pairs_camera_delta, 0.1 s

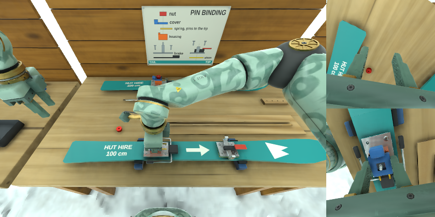R -29 126 435, -3 66 75, 0 -75 66, 35. L -391 -1 414, -1 66 75, -25 -73 64, 44. Base. Head 0 49. Camera 507, 0 -66 -75

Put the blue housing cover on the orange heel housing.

R: position x=-1 y=+0 z=+1 rotation rx=+0.0 ry=+0.0 rz=-0.1 grip=-9 | L: position x=+0 y=+0 z=+0 rotation rx=-0.1 ry=+0.0 rz=+0.0 | base forward=+0 left=+0 turn_left=+0.0
